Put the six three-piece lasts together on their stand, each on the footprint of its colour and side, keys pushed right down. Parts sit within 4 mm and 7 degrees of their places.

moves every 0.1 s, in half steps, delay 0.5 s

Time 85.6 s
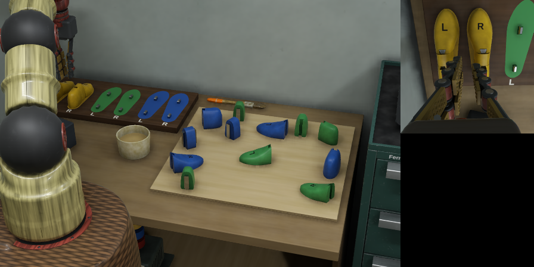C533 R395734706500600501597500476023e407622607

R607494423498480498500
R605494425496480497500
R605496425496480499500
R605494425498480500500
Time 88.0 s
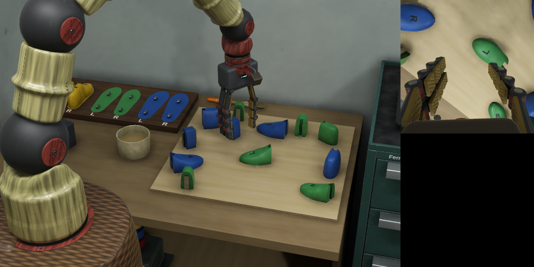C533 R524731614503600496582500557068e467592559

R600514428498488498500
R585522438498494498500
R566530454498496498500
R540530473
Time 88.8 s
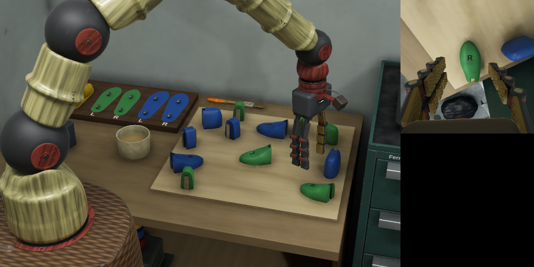C533 R564735585503600495569501572068e489602548

hold
R498508500
R498520500500502500500
R498538500
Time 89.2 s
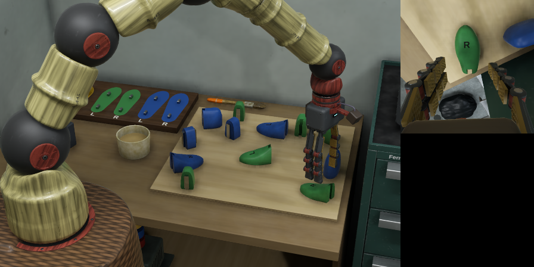C533 R568740583504600495568501573068e492605548

R498550500
R498554500
R498548500
R498534500
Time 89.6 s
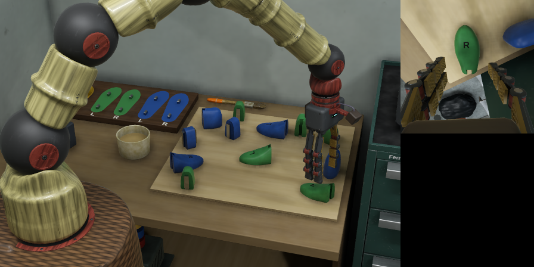C533 R568741583504600495569501573068e492607548

R496522497
hold
hold
hold
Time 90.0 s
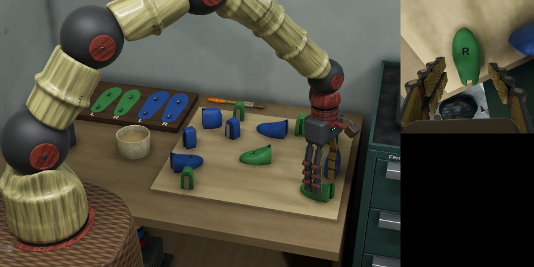C533 R568752583504600495569501572068e496613550

hold
R498498500500500500460
R498498500500500500460
R498496500500500500460
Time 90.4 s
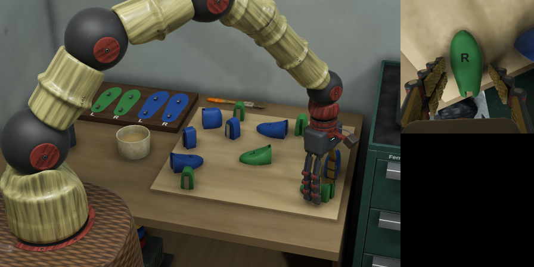C533 R568756583504600495569501572068e497615551

hold
R498496498500500498460
R498496498500500500460
R496496497500500500460
R498496498500500500490
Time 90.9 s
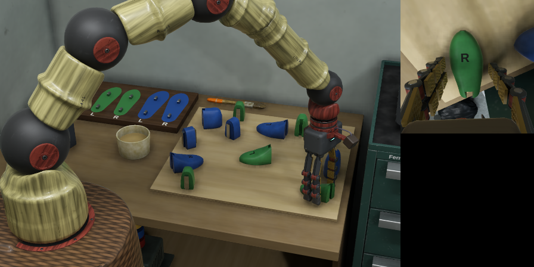C533 R568757583504600495569501572067e497615551

R496496497500500500490
R498496500500500500490
R498494500
R496480501
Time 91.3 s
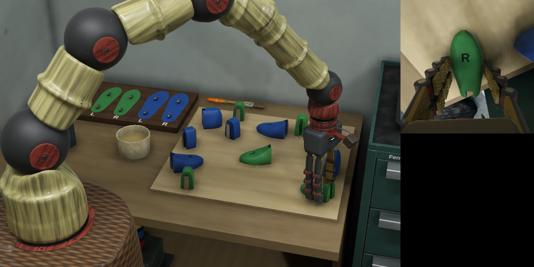C533 R568756583504600495569501572052e497615551

R491462505
R473438523500502500500
R450426542500504500500
R429432563500510500500
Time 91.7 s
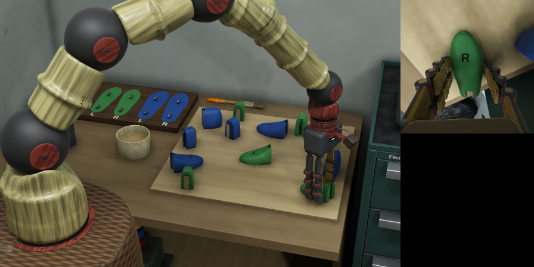C533 R568756583504600495569501572051e497615551

R415450576502514500500
R410470583502520502500
R410480585502522502500
R408488585502524502500
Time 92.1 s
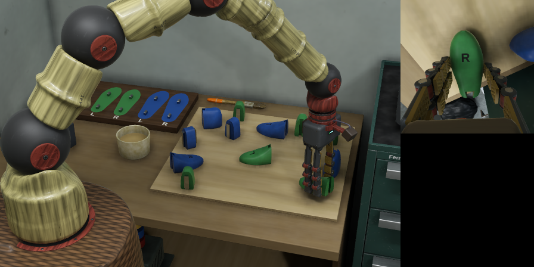C533 R565748586504600495570501572051e491608551

R406492585502524500500
R406494585502526500500
R406494585502526502500
R408494585502524502500
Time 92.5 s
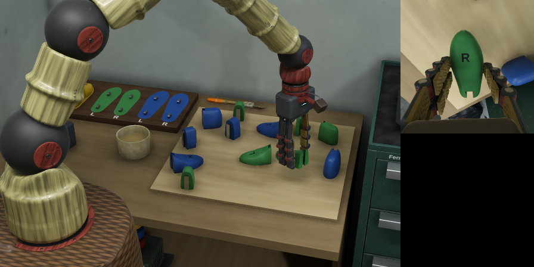C533 R548740602504600494577500563051e480602558

R408494585502524502500
R406494585502524500500
R406494587502524500500
R406494587500524502500
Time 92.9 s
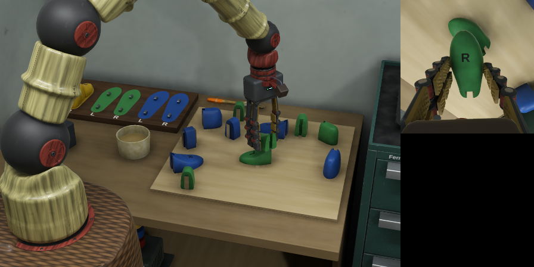C533 R530739620503600494587500549051e471600567

R408494585500524502500
R408496585502524502500
R408494585502524500500
R408494583502524500500
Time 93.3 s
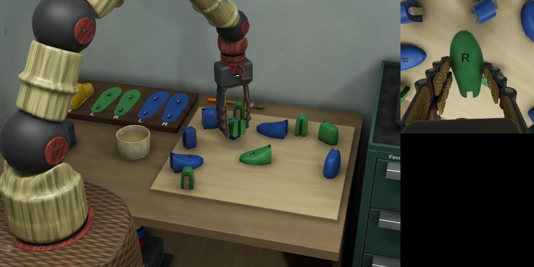C533 R511738637502600494594500533051e462602576

R408494585502524500500
R408494585502524502500
R408494585502524502500
R410494583502524500500
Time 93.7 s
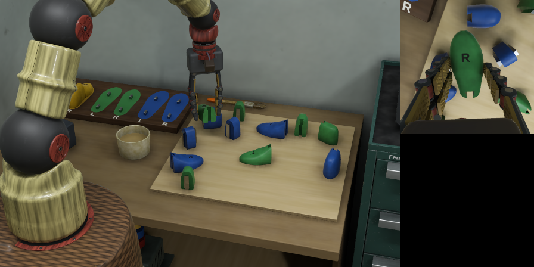C533 R493738656500600493599501516051e453605585

R410494583500524500500
R410498583500524500500
R410504583502524502500
R413510581502520502500
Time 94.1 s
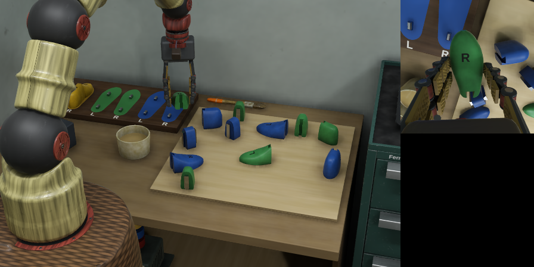C533 R474737673499600493600500499051e444611595

R417516576502516500500
R431528562
R450536546502504500500
R475536523
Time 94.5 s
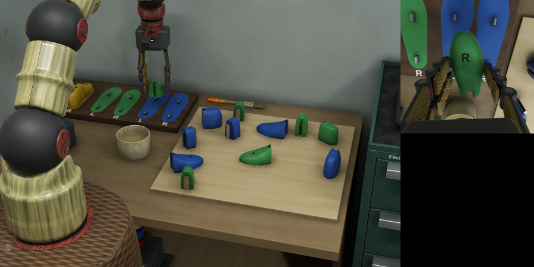C533 R455737691499600492598500481051e435622605

R493526507
R502510498
R503500494
hold
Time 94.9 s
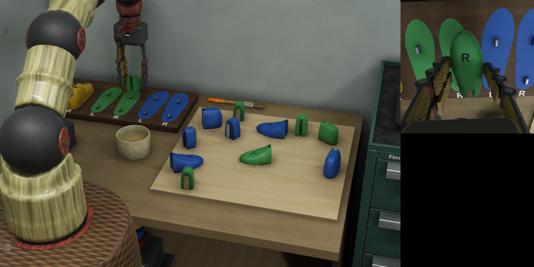C533 R439743707499600492596499472051e428637614

hold
hold
hold
hold
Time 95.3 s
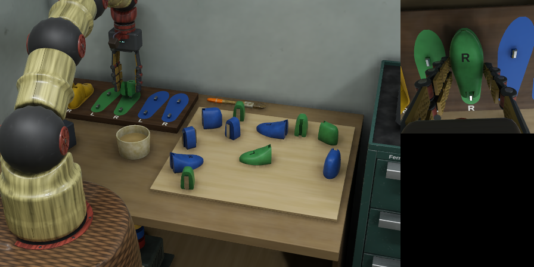C533 R437748709498600493596500472051e428640615

R505494495
hold
hold
hold
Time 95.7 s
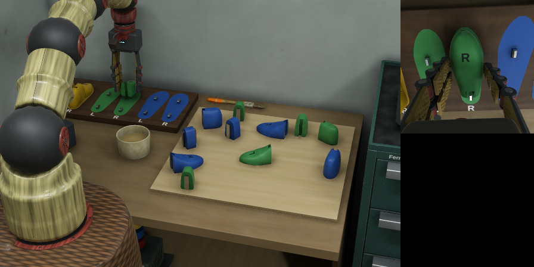C533 R437748709498600493596500472051e428640615

R501504496
R501510496500498502500
R501516494
R501514496
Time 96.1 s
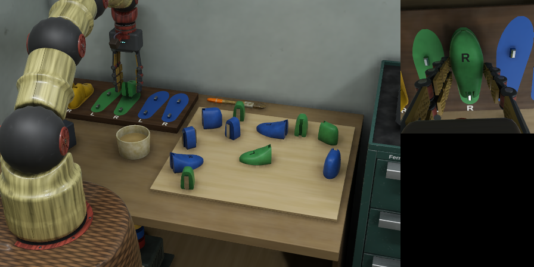C533 R437748709498600493596500472051e428640615

R501514496
R501512496
R501508496
hold
hold
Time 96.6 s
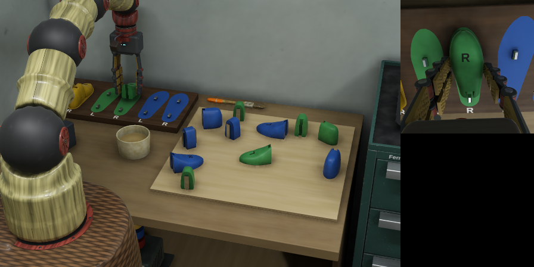C533 R437751708497600493596501472051e428642615

hold
hold
hold
R501498494
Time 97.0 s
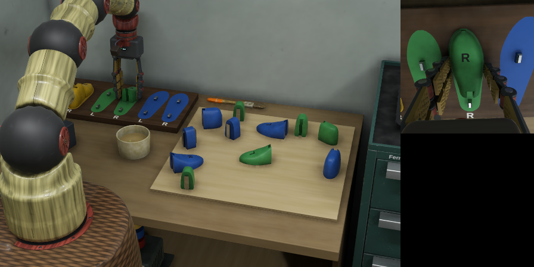C533 R437753709497600493596501472051e428644616

hold
hold
R501498496500500500511
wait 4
R501496496
hold
hold
R501486496
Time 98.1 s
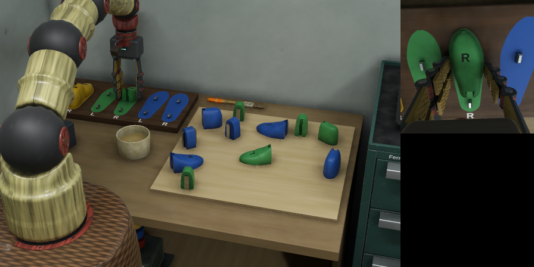C533 R437754708497600493596501472053e428644616

R501468496
R507440495
R517412490
R543404479502498500500
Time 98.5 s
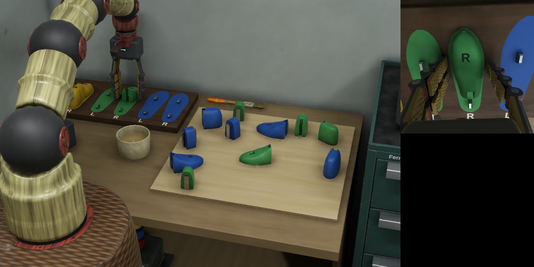C533 R437754708497600493596500472062e428644615

R577416466502494500500
R603440453500486500500
R617460451502478500500
R620478449502474500500
